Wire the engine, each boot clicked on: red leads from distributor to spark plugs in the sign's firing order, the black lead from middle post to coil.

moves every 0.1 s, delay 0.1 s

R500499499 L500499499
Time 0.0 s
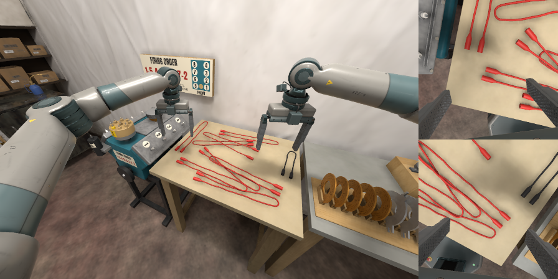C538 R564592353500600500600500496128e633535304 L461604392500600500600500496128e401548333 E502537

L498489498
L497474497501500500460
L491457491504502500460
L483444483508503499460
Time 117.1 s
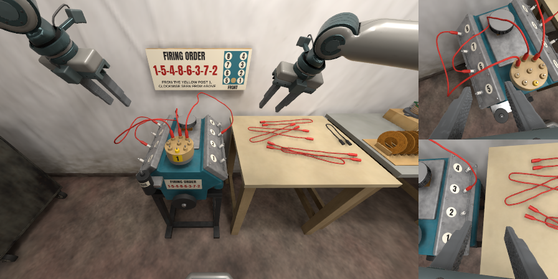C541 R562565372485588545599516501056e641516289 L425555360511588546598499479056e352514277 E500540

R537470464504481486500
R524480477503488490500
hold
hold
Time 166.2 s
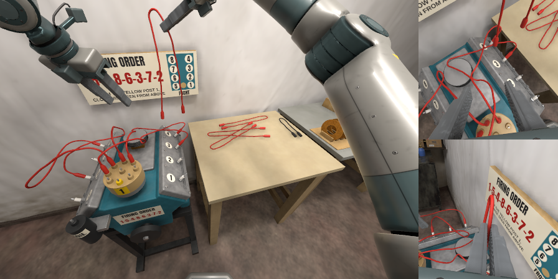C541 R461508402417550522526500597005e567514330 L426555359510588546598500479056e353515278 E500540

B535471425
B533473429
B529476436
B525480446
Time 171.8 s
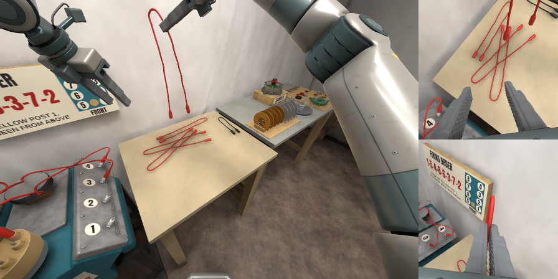C541 R460508402417550522526500597005e566514330 L425555359510588546598500479056e353515278 E500540

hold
R505500498500501499500 L499499499
R522507496500503491500 L488499498
R542515494499506483500 L473499498
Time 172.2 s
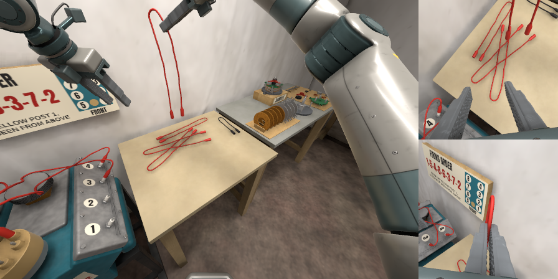C541 R461508402418552523527499596005e567513329 L424555359510588546598500479056e352516277 E500540

R559521492499509476500 L456498498
R567523491498510472500e521473483 L443498498
R570525491499510470500e518473483 L434498498
R571525491499509470500e515473483 L429499499
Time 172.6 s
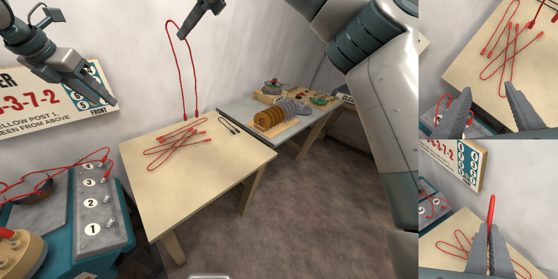C541 R480515400437572529535492593005e575506325 L409555359511588546598499479056e346523270 E500540

R572524491499509470500 L430499499
R573524491499508470500 L435499499
R574523491499508470500 L444499498
R573523490499507469500e507485488 L455499498e492511485
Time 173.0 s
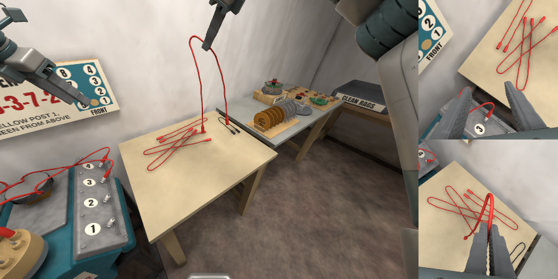C541 R502523398465588533539481590005e581499320 L388555359511588546598499479056e341531262 E500540

R573521490499507469500e507485488 L470499498
R569522490499506471500e507488490
R549528491499504478500
R524537492 L499499499
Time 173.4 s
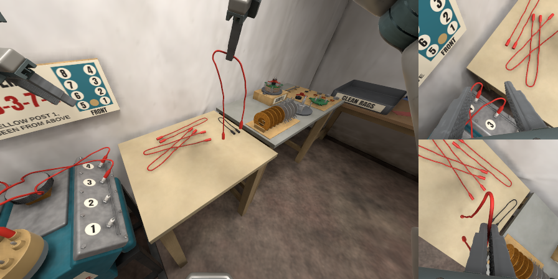C541 R522531395495594534537470588005e585495317 L380555359511588546598499479056e339532259 E500540

R498550489498500494500
R479559485497500498500e499520513
R466563480496499500500e492521516
R458564476495499501500e485521517
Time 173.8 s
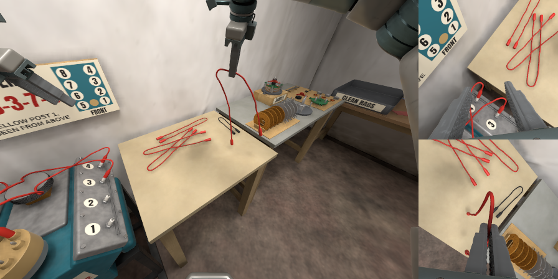C541 R519548391501595532536470588005e586500319 L380555359510588546598500479056e339532259 E500540

R454563473494499501500e479522518
R453563472493499501500e474523519
R453562472493500500500
R452562472493499500500
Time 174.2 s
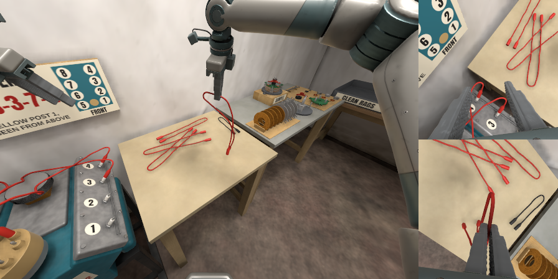C541 R505567384500597526535476590005e579506325 L380555359510588546598500479056e339532259 E500540

R451562472494499500500
R451562473494499500500e461530518
R451562474494500501500e458531517
R451563475493500501500e456534516
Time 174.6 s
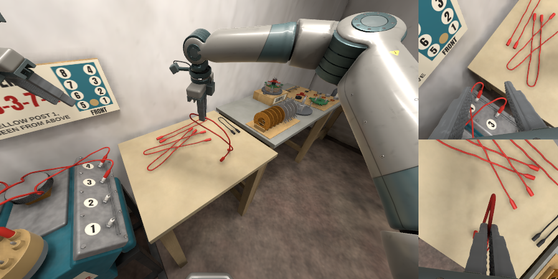C541 R489587376501598519534482592005e568515330 L380555359510588546598500479056e339532259 E500540

R451563476492500501500e453538515
R450563477492499501500e451542513
R450563479492499501500e450544510
R451563479492499501500
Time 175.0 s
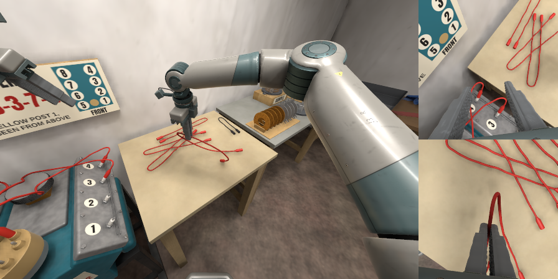C541 R474607369500599510534490594005e553527335 L380555359510588546598500479056e340532259 E500540

R453564481493500500500
R457564482493500500500
R464561485495500500500e458548499
R473555488496500501500e466541498
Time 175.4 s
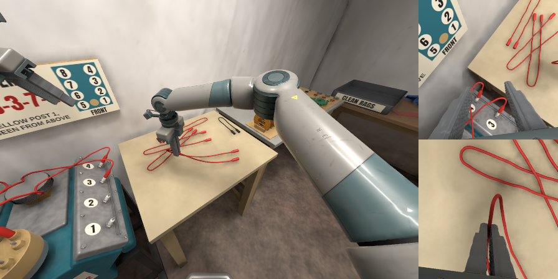C541 R460627364501600502534498594005e539542336 L380555359510588546598500479056e340532259 E500540

R482546492
R489537495499500501517
R494524496
R498513498
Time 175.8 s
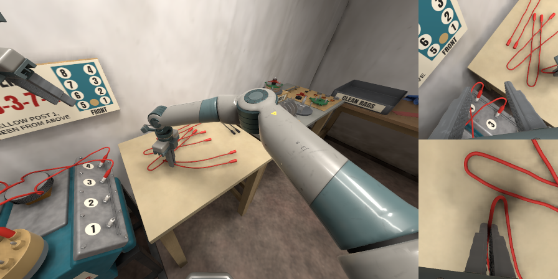C541 R455641362500600500534500594022e533551335 L380555359510588546598500479056e340532259 E500540

hold
R501499499
R501487499502500500500
R501474499504500500500
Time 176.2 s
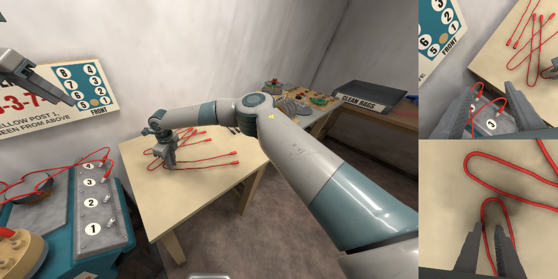C541 R454642362500600500534500594022e533552335 L380555359510588546598500479056e340532259 E500540

R501458499506500500500
R501447499507500500534e504462497
R501442499507500500500e504458495
R502443499507500500500
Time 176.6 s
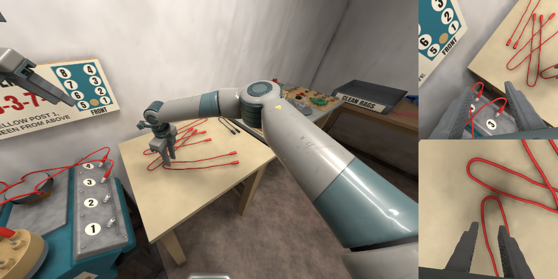C541 R454627362500600507534493594056e535541334 L380555359510588546598500479056e340532259 E500540

R502449498506500500500
R501457498505501500500
R501471498504500500500
hold
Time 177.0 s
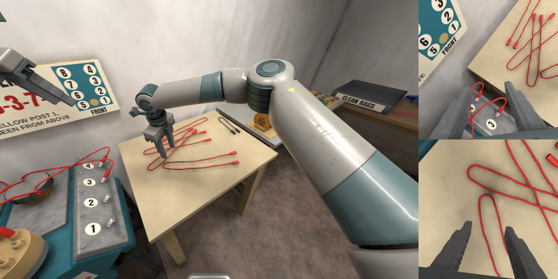C541 R454613362500599513534488593056e536530333 L380555359510588546598500479056e340532259 E500540

R501494499501500500500
R501497499
hold
hold
hold
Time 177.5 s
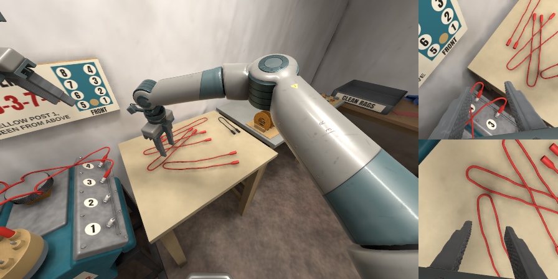C541 R454612362500599514534487593056e536530333 L380555359510588546598500479056e340532259 E500540

hold
L502498499
L503498499
hold
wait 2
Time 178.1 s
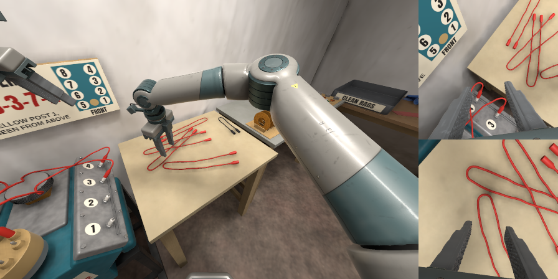C541 R454612362500599514534487593056e536530333 L381554359510588546598500479056e340532259 E500540

hold
R512500500499498497500 L500502500496492501500
R523501500497495494500 L499506501492484501500
R537503501495492491500e510502503 L498510502486474501500
R545504502494491489500e512501503 L498512503482467500500
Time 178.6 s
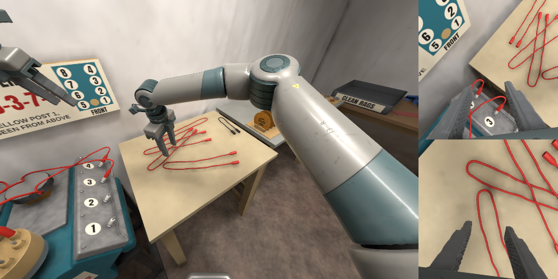C541 R459612362504599512530488595056e539530333 L380556360504591541600499492056e342529263 E500540

R553504503494489486500e513501503 L498514503480463499500
R557504503494488485500e514500503 L499514502479461497500
R560503503494488483500e515500502 L499514501479460495500
R562503503494488483500e514499502 L501514501480459492500
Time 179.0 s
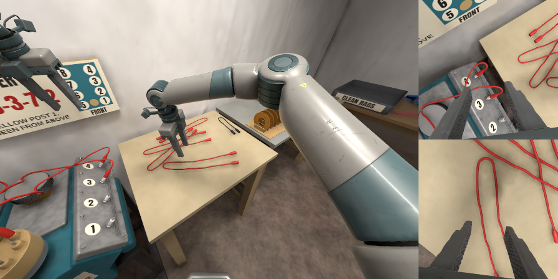C541 R476614363518598507516490598056e544529334 L379561361495598519595499532056e348522274 E500540

R563503504495488482500 L503514501481459490500
R563503504495487482500 L504514502482459488500
R563503505496487482500 L505514503483459486500e516499527
R564503505497488482500 L506513505485459485500
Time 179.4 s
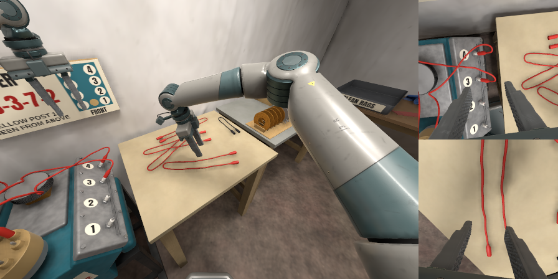C541 R495615365535593505501494600056e549528334 L380566361503600498571499570056e354520283 E500540

R563503505498488481500e514497500 L507512506488459483500
R563504506499488481500e512497500 L508512507490459482500
R561505506499488481500e510498500 L508511509492460480500
R559507506500489482500 L507511510494460479500
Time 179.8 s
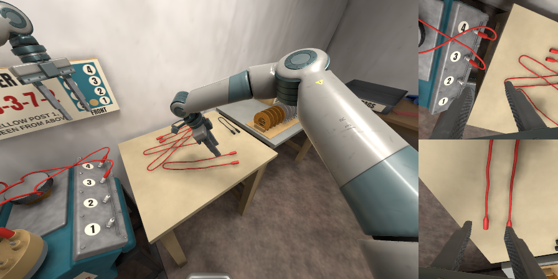C541 R514617367552585509487497599056e554527334 L382570364525597491534500594056e355523286 E500540

R554511506500491483500 L507511512496460478500
R547515505501492485500 L507510512498460478500
R536519503501494488500 L506509512500463480500
R526521502501495491500 L505507511502467482500
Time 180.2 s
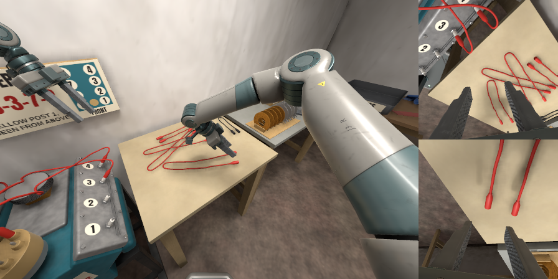C541 R529621369564575515478499597056e557529335 L384574368547588504492500600056e349530281 E500540

R516521501501497494500 L504505510503473486500e483517475
R510520500501498496500 L503503508503479489500e487513478
R505514500 L502502505502486493500
hold
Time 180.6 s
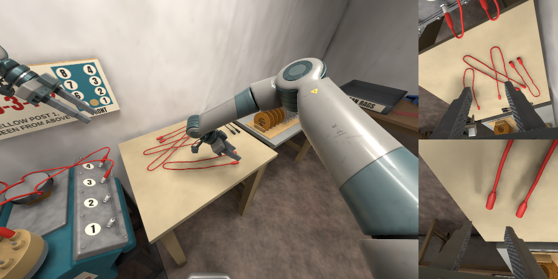C541 R534628369568571518475500597056e557533336 L384576371556581519467500594056e344535273 E500540

L501499500501497498500
hold
hold
hold
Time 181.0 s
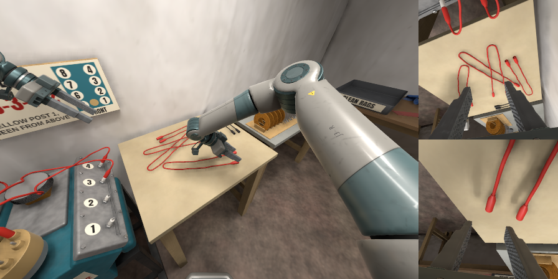C541 R534629370568571518475500597056e556534336 L384576371557579522464500593056e344535272 E500540

hold
hold
R501500500
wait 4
R503509498501504497469
R504519498501506495500e482522503
R505528498501506495500e480529504
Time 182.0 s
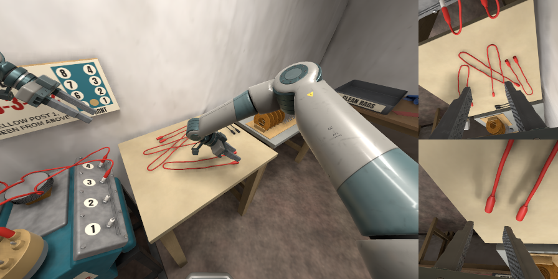C541 R534631370570569516478500597025e554537337 L384576371557580522464500593056e343535272 E500540

R504530499e484526503
R503527499
R503521498
R502514499 L502498498
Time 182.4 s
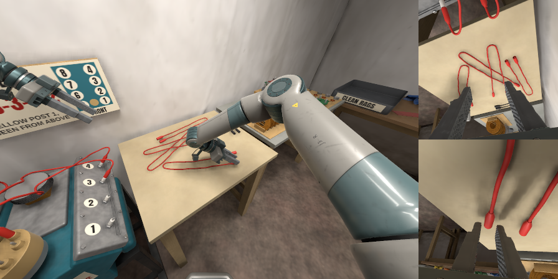C541 R535640369573567514481500598025e551543337 L384576371557580521464500593056e344535272 E500540

R501509499500500500500
hold
R500502499500500500475
hold
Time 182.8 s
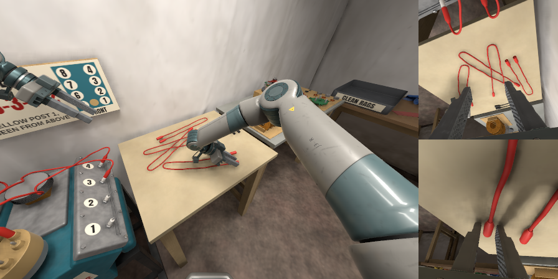C541 R535642370573567514481500598025e551545338 L384576371557580522464500593056e344535272 E500540

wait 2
R501498498
R501486497
R500471495500500502500
R499453490499498505500
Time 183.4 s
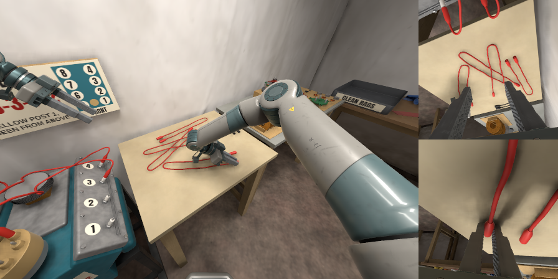C541 R535641369573567514481500598014e551543337 L384576371557580521464500593056e344535272 E500540

R497444481498497508500e524452493
R494444466498496510500
R492450450497496510500 L505499499
R490461437497497509500 L521502501
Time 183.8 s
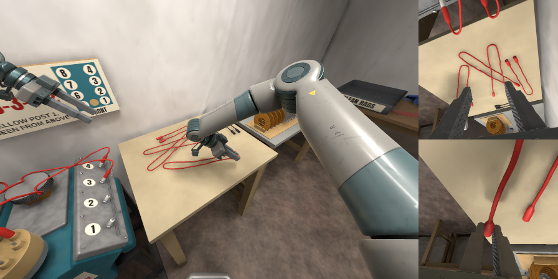C541 R533625363566573516477499597014e560528335 L384576371557579521464500593056e343535272 E500540

R490470429497498507500e512470490 L542506503
R490478424498500505500e502477492 L561508505
R491483423498500504500e493481493 L572510506501500499500
R491486425e488485495 L578511506
